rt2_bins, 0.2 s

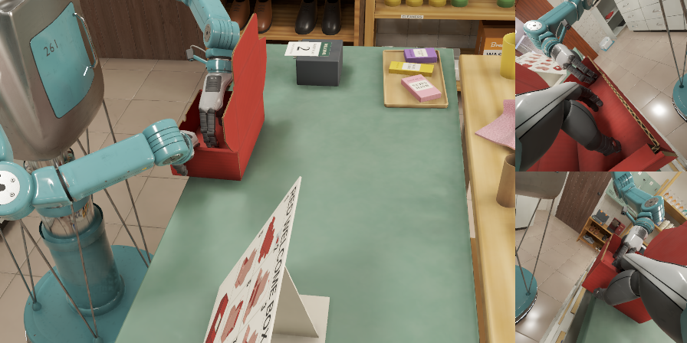R 408 -117 881, -13 15 -98, 7 99 15, 6, tips 15 46 123, 20 66 124, 4 69 123. L 438 40 877, 4 0 -100, 1 100 0, 73, tips 14 -3 124, 20 -92 125, 4 -89 125. Base. Camera 836 -1095 1690, -21 76 -62, 98 20 -7

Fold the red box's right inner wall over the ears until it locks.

0 129 128 128 128 153 130 255 128 127 128 128 129 128 128 130 129 128 128 128 128 128 128 66 128 128 128 128 128 128 128 128 128 128 128 128
